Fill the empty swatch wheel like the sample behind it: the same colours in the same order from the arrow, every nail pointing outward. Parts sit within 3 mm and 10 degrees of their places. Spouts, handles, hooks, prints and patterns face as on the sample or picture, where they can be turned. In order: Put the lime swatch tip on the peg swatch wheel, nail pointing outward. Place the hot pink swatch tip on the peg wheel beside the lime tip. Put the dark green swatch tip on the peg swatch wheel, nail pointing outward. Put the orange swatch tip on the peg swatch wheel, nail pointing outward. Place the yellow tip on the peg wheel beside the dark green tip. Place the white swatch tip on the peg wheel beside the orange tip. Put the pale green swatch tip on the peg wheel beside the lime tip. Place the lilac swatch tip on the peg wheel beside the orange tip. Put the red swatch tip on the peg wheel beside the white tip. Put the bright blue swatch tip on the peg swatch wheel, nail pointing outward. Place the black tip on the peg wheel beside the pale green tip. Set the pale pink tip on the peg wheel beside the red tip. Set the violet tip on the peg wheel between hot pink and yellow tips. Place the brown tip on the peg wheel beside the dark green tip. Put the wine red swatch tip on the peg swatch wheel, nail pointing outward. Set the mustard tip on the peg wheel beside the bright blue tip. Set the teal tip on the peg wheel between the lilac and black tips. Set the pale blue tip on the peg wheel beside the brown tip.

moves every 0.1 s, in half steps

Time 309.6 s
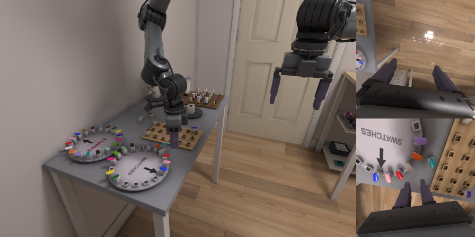C528 R495605399500600500499500600026e472506467 L575557373500600500592500461094e660510382

R557504626500482500500
R557506626500482500500
R555506619500482500500
R549506608500484500500
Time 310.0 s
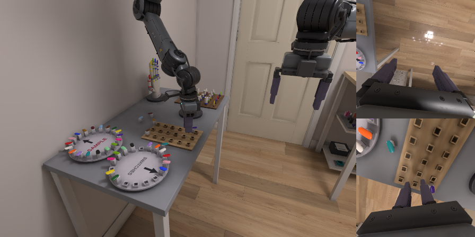C528 R507606427500600500485500599026e465495481 L575557373500600500592500461094e660510382

R534504577500488500500
R522502546499492498500
R509502520
R502502506
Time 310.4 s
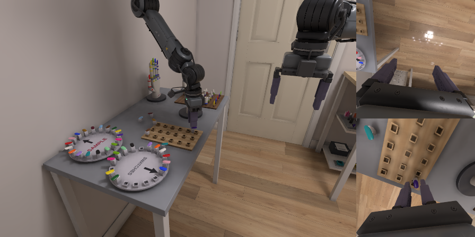C528 R511607436500600500480500598026e463492484 L575557373500600500592500461094e660510382

hold
hold
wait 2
R502514499496504495500
R502528499492506488500
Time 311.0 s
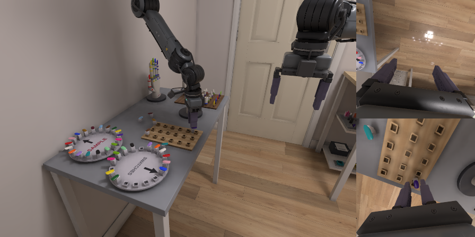C528 R511608436502600499481502598026e463492484 L575557373500600500592500461094e660510382

R502530499492504490500
R500526500496502495474
R502518499e511508503
R500510500
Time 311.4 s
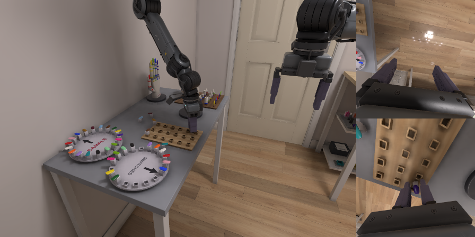C528 R511614436507600495483506598026e465493484 L575557373500600500592500461094e660510382

hold
hold
hold
R500478500
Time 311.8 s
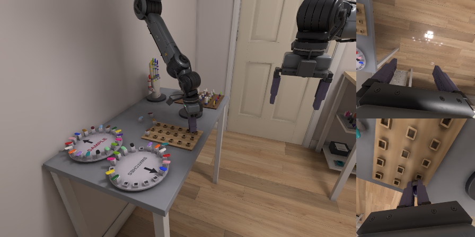C528 R512614436507600495483506598013e466494484 L575557373500600500592500461094e660510382

R499456498500502500500
R494446496500506500500
R489446491502514499500
R471464476504536499500
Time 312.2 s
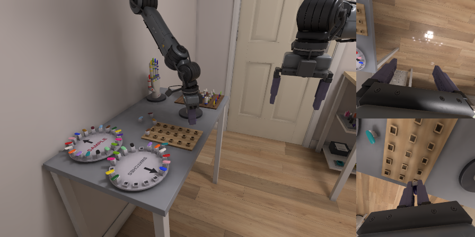C528 R510603434507600495489506599013e461488486 L575557373500600500592500461094e660510382

R453488461506556498500
R442500448506572498500
R434502442506582498500
R432502441506586498500
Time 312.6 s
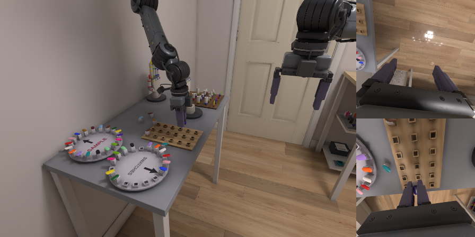C528 R498602424506600496541502591013e463490486 L575557373500600500592500461094e660510382

R429502439506588500500
R429502439506588500500
R431502439506586500500
R431502439506586500500
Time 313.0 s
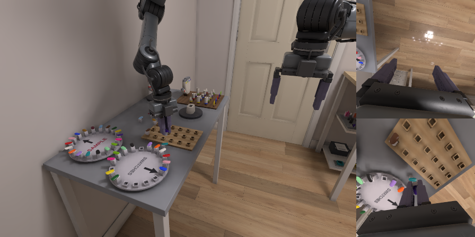C528 R482602410504600497589498546013e471498482 L575557373500600500592500461094e660510382

R431502439504586501500
R431500439504588501500
R430502441504588501500
R429502439503586501500
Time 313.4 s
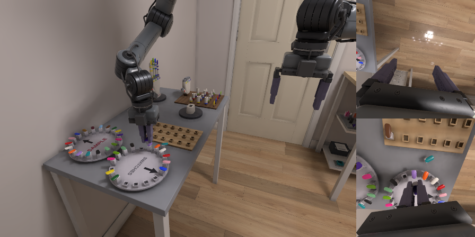C528 R466603397503600499598497480013e479508470 L575557373500600500592500461094e660510382

R429502439503586501500
R431502439503588501500
R432502441503586503500
R435502444503580503500
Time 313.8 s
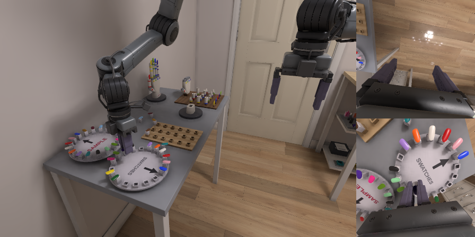C528 R451603383502600499564498423013e484514453 L575557373500600500592500461094e660510382

R440502448501572504500
R456502462501554504500
R472502478501532502500
R487500492501514502500
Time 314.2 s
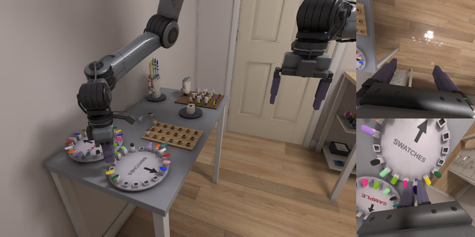C528 R441604375501600500526500404013e483514441 L575557373500600500592500461094e660510382

hold
R500500500
hold
hold
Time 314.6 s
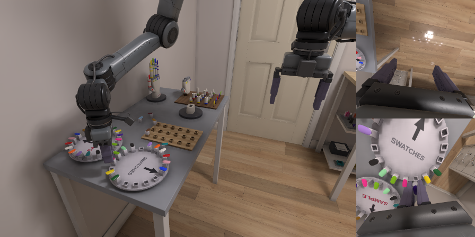C528 R440604374500600500525501403013e483514441 L575557373500600500592500461094e660510382

R500510500
R500522500
R502528499
R500526500
